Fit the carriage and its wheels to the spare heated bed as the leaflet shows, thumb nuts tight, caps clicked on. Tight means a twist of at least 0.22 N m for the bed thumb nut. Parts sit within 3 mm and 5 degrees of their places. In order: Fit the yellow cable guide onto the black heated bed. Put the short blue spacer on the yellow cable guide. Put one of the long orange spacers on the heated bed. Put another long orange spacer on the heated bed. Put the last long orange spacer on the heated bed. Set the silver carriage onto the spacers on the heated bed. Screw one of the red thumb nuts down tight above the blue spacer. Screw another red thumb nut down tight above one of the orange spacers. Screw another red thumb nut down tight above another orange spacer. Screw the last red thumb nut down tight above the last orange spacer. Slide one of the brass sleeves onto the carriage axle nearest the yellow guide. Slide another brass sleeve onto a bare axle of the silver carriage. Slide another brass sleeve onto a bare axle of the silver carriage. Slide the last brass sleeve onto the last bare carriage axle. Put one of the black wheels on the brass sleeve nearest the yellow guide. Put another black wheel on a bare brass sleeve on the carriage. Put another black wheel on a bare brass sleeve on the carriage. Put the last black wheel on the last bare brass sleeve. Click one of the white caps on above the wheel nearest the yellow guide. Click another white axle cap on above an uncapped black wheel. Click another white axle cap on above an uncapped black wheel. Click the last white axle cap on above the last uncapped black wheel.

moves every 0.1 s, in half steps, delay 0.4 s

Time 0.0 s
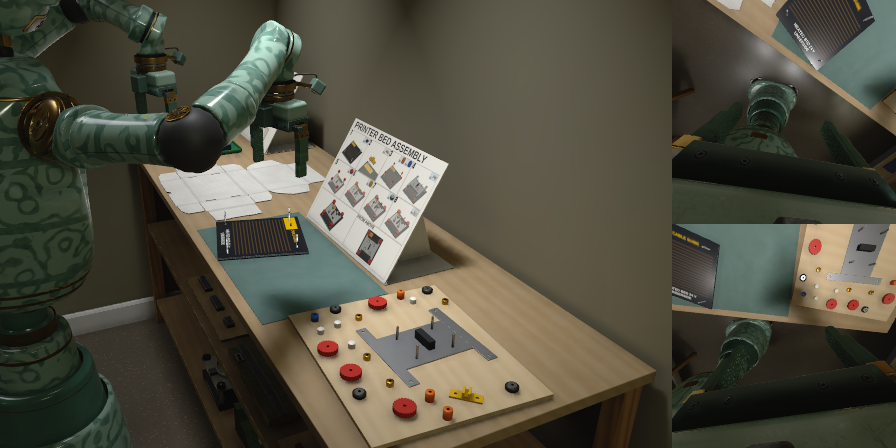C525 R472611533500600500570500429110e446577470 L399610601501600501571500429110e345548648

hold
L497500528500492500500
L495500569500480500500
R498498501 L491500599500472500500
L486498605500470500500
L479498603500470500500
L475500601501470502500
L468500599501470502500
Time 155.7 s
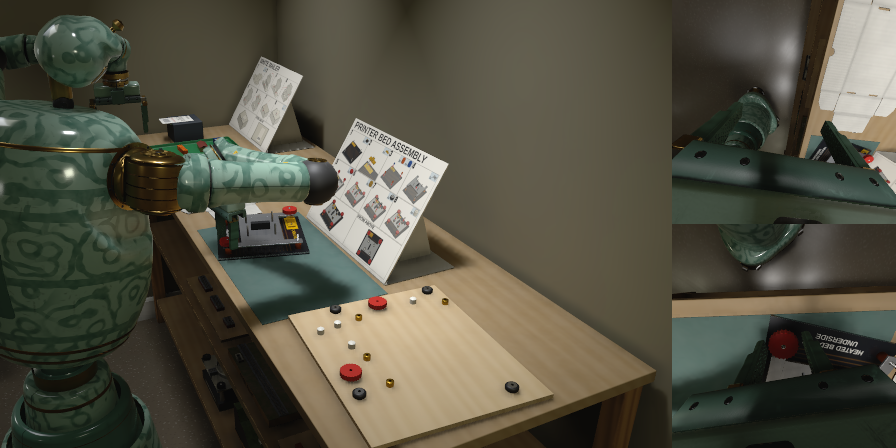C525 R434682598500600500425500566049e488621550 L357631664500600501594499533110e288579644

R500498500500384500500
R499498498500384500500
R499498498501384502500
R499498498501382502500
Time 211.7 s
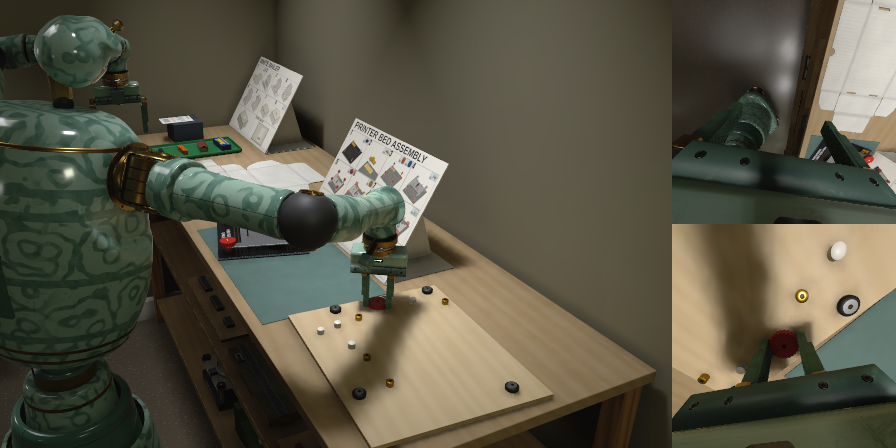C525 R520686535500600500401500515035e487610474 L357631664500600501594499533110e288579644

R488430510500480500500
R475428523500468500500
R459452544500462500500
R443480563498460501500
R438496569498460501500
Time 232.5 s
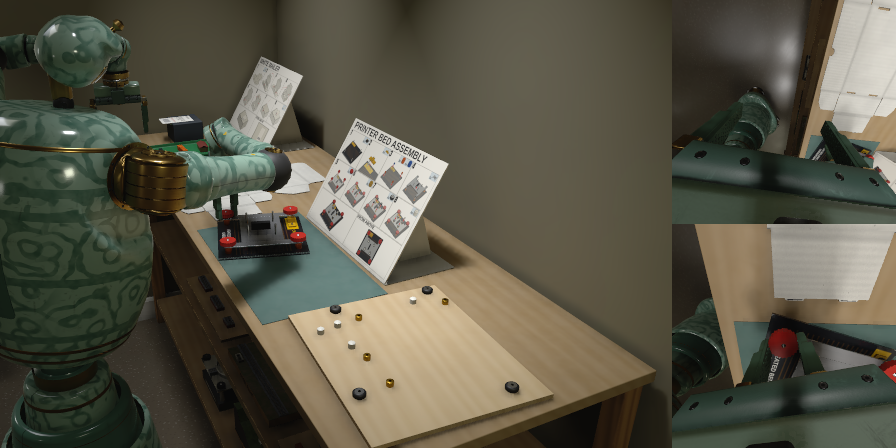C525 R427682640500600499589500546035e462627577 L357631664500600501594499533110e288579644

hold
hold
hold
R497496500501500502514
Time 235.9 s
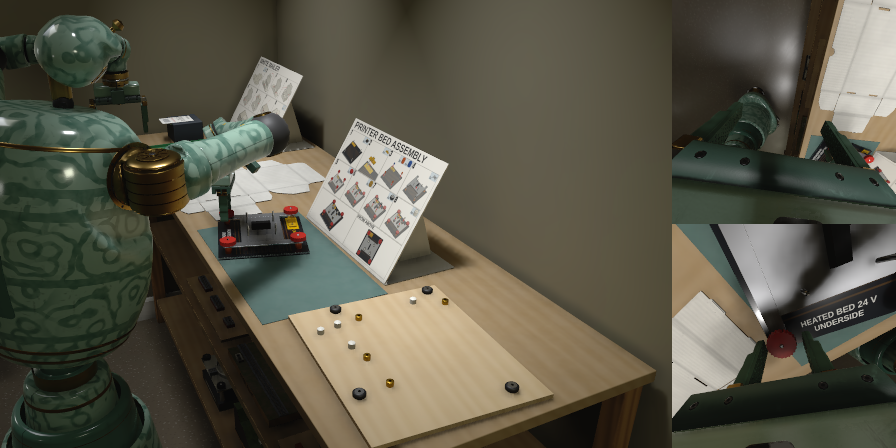C525 R427682640500600500523500403049e462607579 L357631664500600501594499533110e288579644

R500500497500456500460
R500500500500488500460
R500500500500500500490
R500500500500528500490
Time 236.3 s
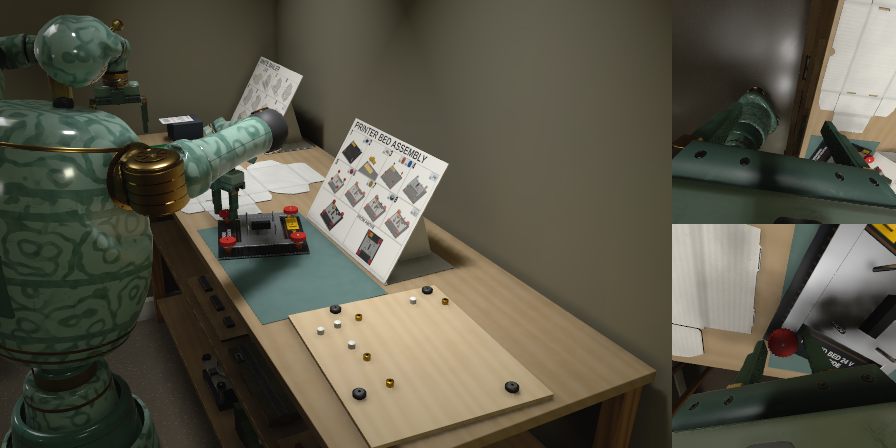C525 R427682640500600500585500448049e461605580 L357631664500600501594499533110e288579644

R500500500500572500490
R500500500500604500500
R502500499500614500500
R502500499498616501500
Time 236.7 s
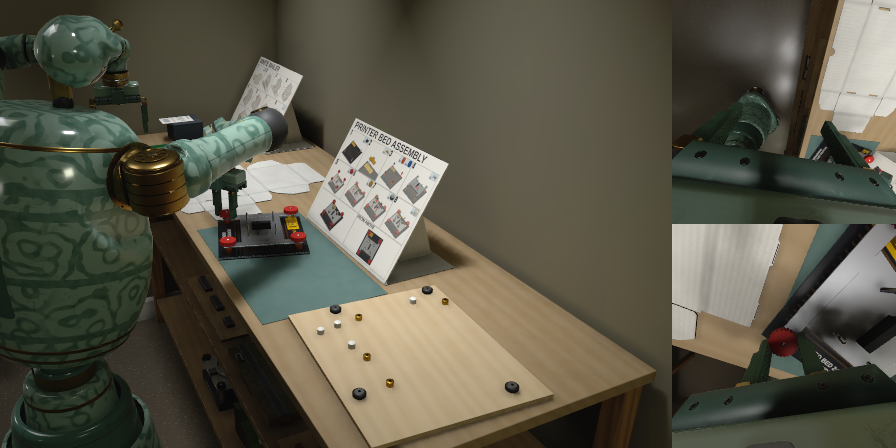C525 R427682640500600500584500446036e461605580 L357631664500600501594499533110e288579644

R503500497498616501500
R502500496500616500500e506518498
R503498495499616498500
R503498495498614501500
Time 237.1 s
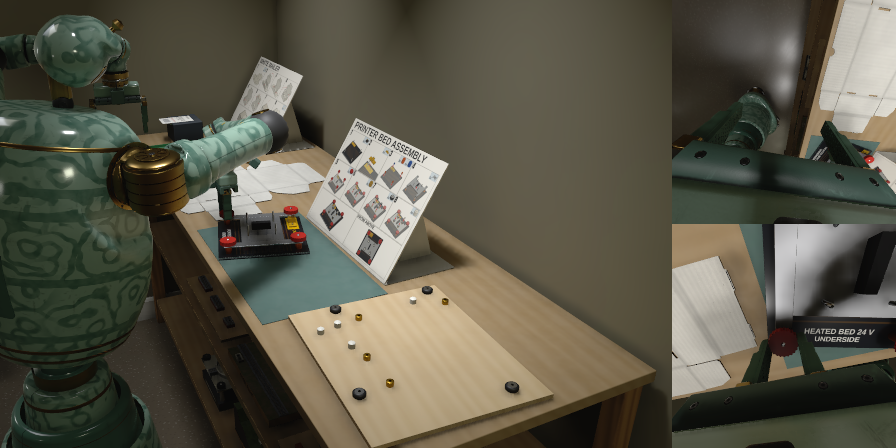C525 R427682640500600500519501402036e462607580 L357631664500600501594499534110e288579644

R502498496498616501500
R501498494498616501500
R501498494498614501500
R499498496498614501500
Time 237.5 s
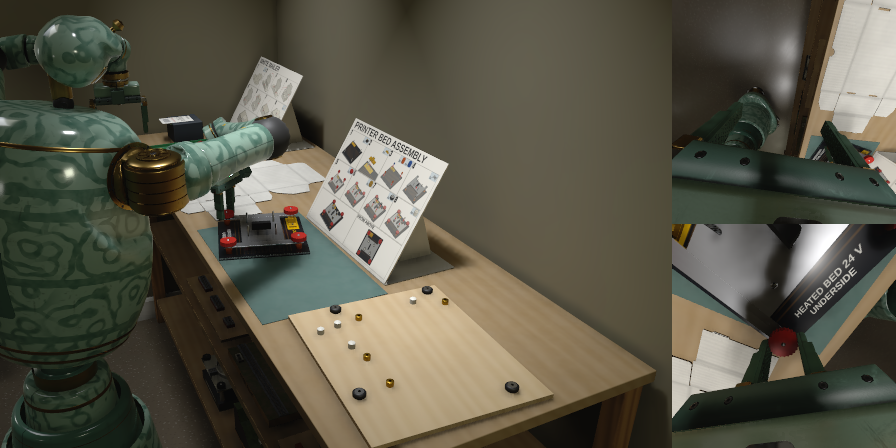C525 R427682640500600501438500422036e463610579 L357632664500600501594499534110e288579644

R499498496498616501500
R499498496498616501500
R496498495498616501500
R495498497498614501500e500526497
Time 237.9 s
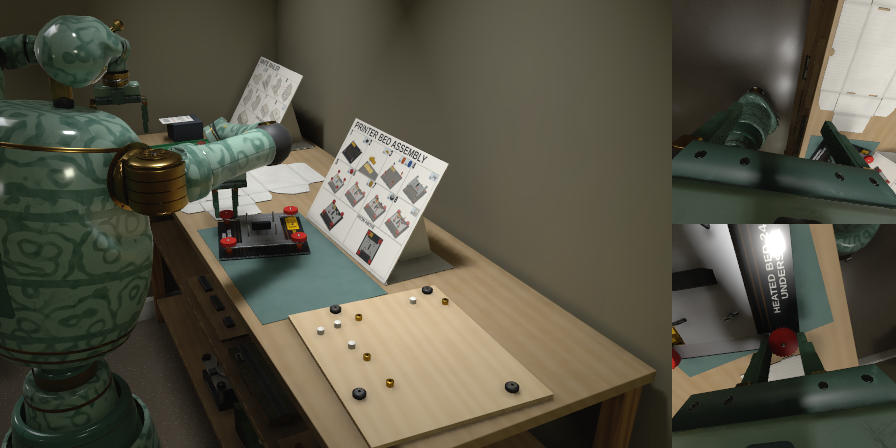C525 R427682640500600501400500496036e463613579 L357631664500600501594499533110e288579644

R495498497500614503500
R494498499500614503500
R494498499500616503500
R493498501501616502500
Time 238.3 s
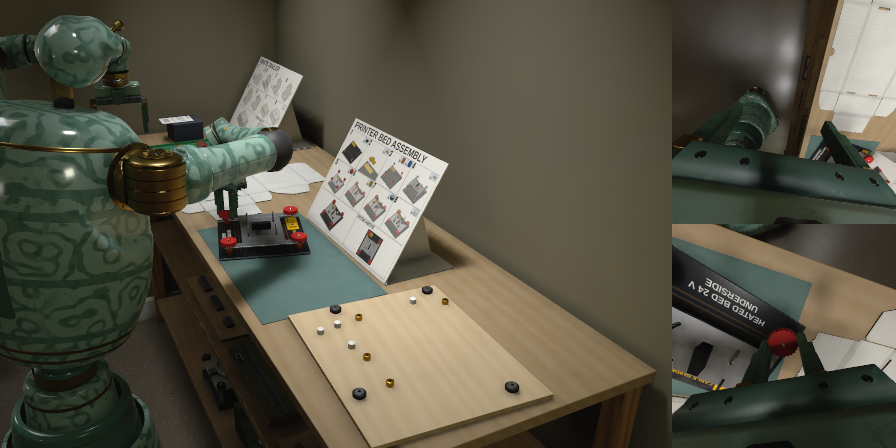C525 R428682640501600500433500574036e464617578 L358631664500600501594500533110e288579644

R494498502501614502500
R494498502501614502500
R494498502501614502500
R495498504501614502500
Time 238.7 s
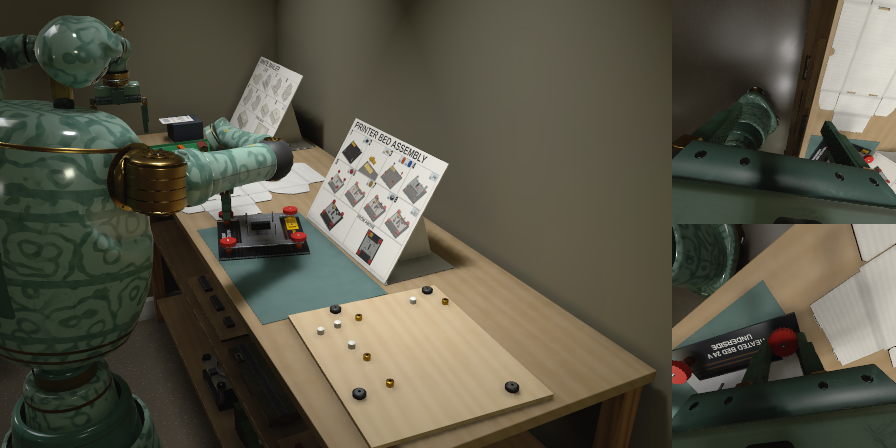C525 R428682639501600500513500599036e464621577 L358631664500600501594499533110e288580644

R495498504501616502500
R497498503501590502500
R497498503503542500500
R498498501503510500500
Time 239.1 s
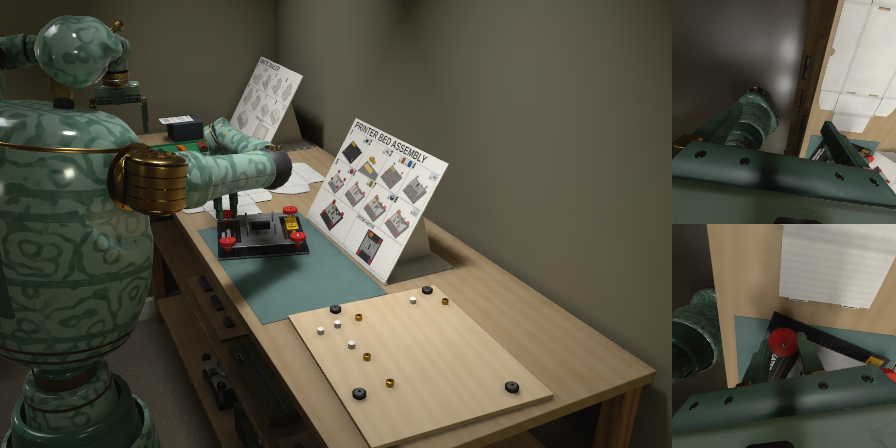C525 R427682639501600499583500555036e463626577 L357631664500600501594499533110e288580644

hold
hold
R498498501501500502513
hold
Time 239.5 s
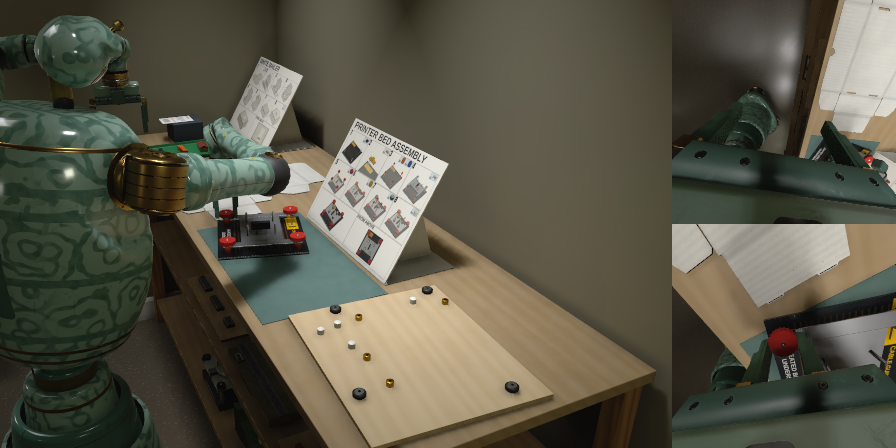C525 R427682640500600500598500517036e462629577 L357631664500600501594499534110e288580644

hold
hold
R499498498500474500500
R500498500500428500500
R500498500502394499500
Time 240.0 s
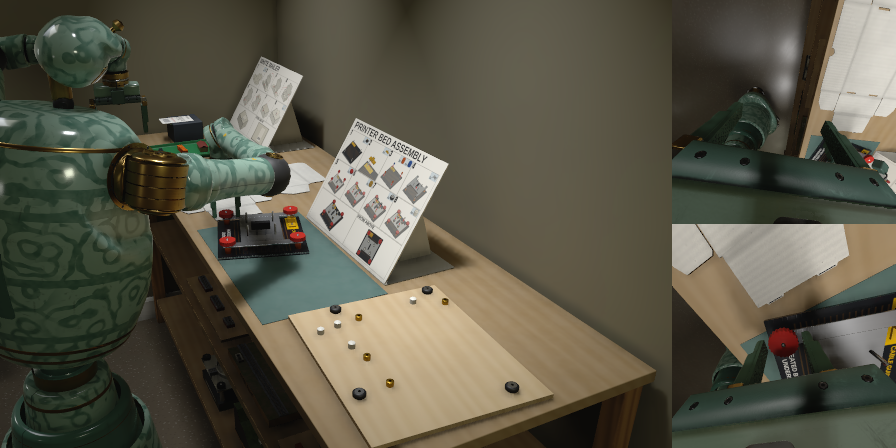C525 R427682640500600500599500517048e462629577 L357631664500600501594499534110e288580644

R500498500502386499500
R499498498500386500500e501482502
R499498498500386500500
R500500497500384500500
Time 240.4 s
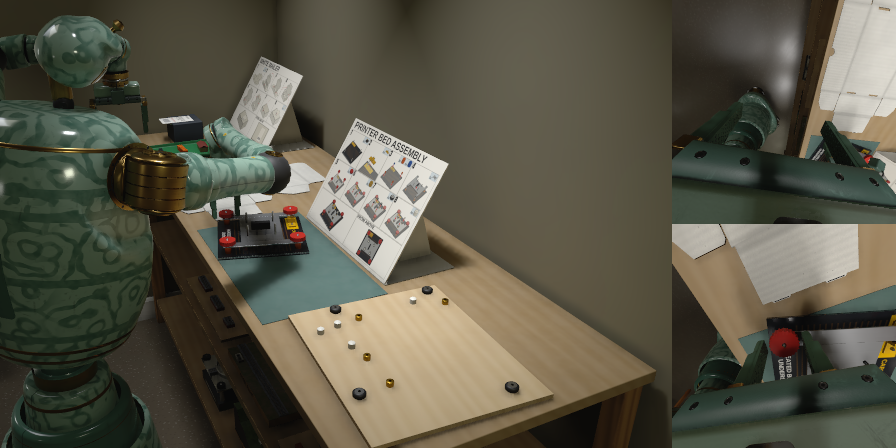C525 R427682640500600500587500550048e463626577 L357631664500600501594499534110e288580644

R502500499500384500500
R500498500500386500500
R499498498502386499500
R499498498502384499500
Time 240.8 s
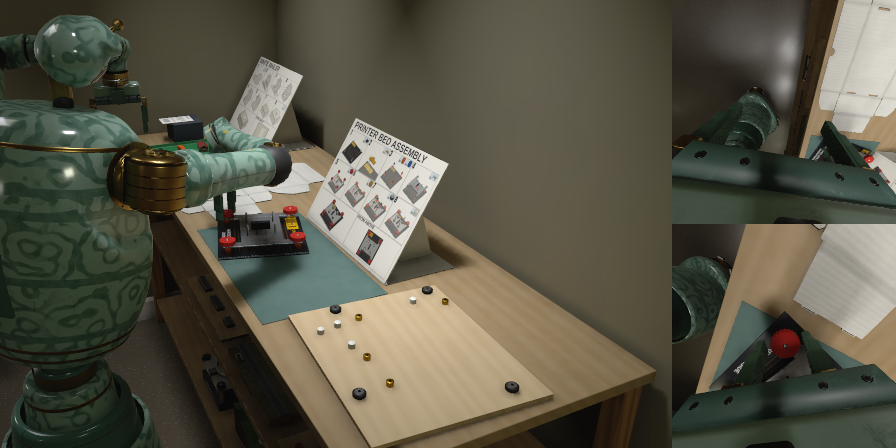C525 R427682640500600500518500598048e463621578 L357631664500600501594499533110e288579644

R499498498500384500500
R500498500500386500500
R500500500500386500500
R500498500500384500500
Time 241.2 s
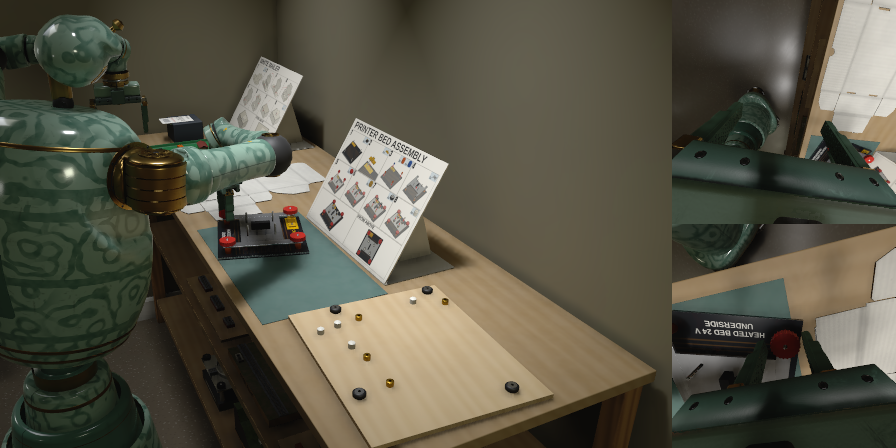C525 R427682640500600500437500578048e463616578 L357631664500600501594499533110e288579644

R499498498500384500500
R499498498500386500500
R500500497500386500500
R502498499501384502500
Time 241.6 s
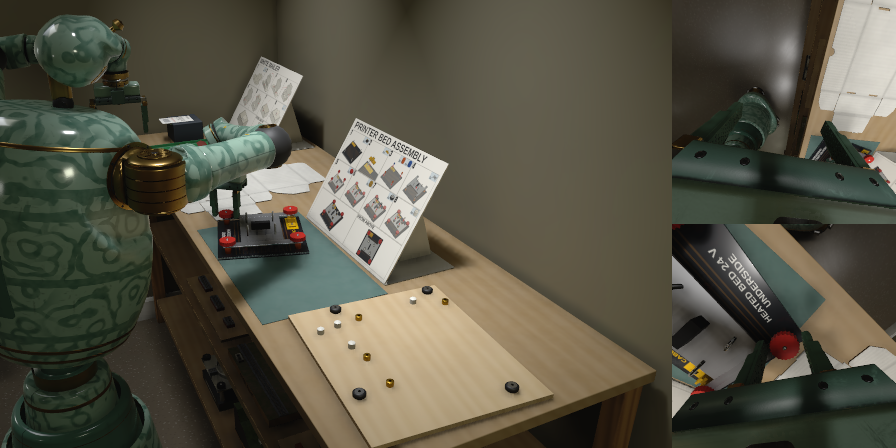C525 R427682640500600500400500502048e463612579 L357631664500600501594499533110e288579644

R502500499500386500500e500494500
R500498500500386500500
R499498498500384500500
R500498500500386500500
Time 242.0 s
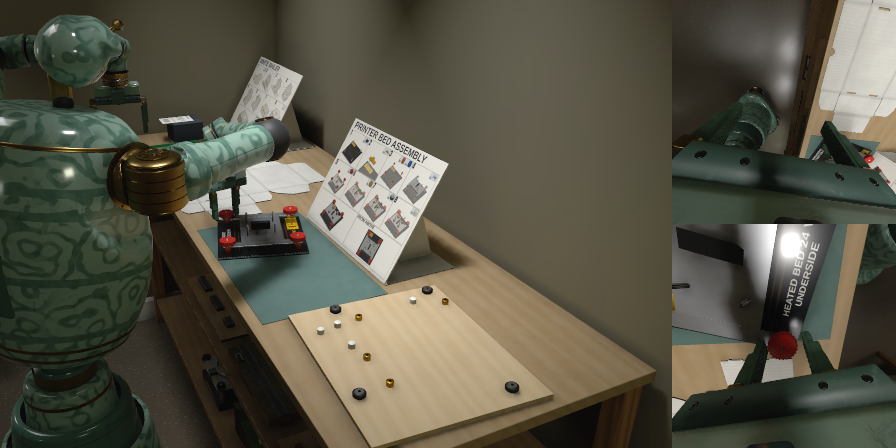C525 R427682640500600500434500425048e462609579 L357631664500600501594499533110e288579644

R499500498500386500500
R500500500500384500500
R499498498500384500500
R500498500500412500460
